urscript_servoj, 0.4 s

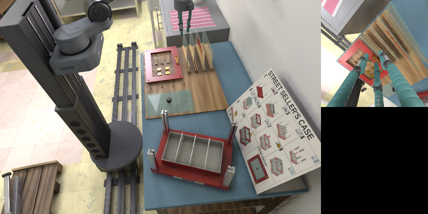R joints -35 11 52 78 -16 60 97, 599 269 192, -1 0 -100, 100 0 -1, 38. Torso joints 880. Base. Camera 447 -853 875, -3 63 -77, 99 -7 -10
servoj([-0.6022, 0.1919, 0.9002, 1.3554, -0.2731, 1.0442, 1.6971])
rq_move(179)
set_torso([0.880])
set_base([0.000, 0.000, 0.0000])

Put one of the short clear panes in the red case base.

servoj([-0.6090, 0.2049, 0.9819, 1.3714, -0.2381, 0.9293, 1.7246])
